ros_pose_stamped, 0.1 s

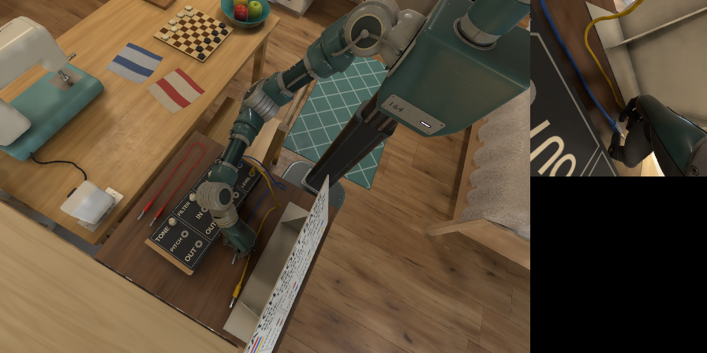R 542 -148 7, 49 11 -86, -23 97 -2, 11, tips 18 28 107, 17 66 108, 6 43 69, -10 41 60, -22 40 55. Base. Camera 616 -125 796, -38 -10 -92, -55 83 13
pose: {position: {x: 0.5424, y: -0.1483, z: 0.0074}, orientation: {x: -0.116, y: 0.958, z: 0.023, w: 0.261}}
gripper: {position: 0.0115}
thumb: {thumb_x: 0.0178, thumb_y: 0.0282, thumb_z: 0.1066}
index: {index_x: 0.0173, index_y: 0.0659, index_z: 0.1084}
middle: {middle_x: 0.0063, middle_y: 0.0435, middle_z: 0.0695}
ring: {ring_x: -0.0097, ring_y: 0.0407, ring_z: 0.0601}
little: {little_x: -0.0219, little_y: 0.0402, little_z: 0.0549}
base: {forward: 0.0000, left: 0.0000, turn_left: 0.000}

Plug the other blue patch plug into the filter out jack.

pose: {position: {x: 0.5401, y: -0.1487, z: 0.0023}, orientation: {x: -0.106, y: 0.950, z: 0.028, w: 0.292}}
gripper: {position: 0.0123}
thumb: {thumb_x: 0.0177, thumb_y: 0.0280, thumb_z: 0.1063}
index: {index_x: 0.0174, index_y: 0.0659, index_z: 0.1074}
middle: {middle_x: 0.0063, middle_y: 0.0435, middle_z: 0.0735}
ring: {ring_x: -0.0095, ring_y: 0.0404, ring_z: 0.0632}
little: {little_x: -0.0209, little_y: 0.0382, little_z: 0.0579}
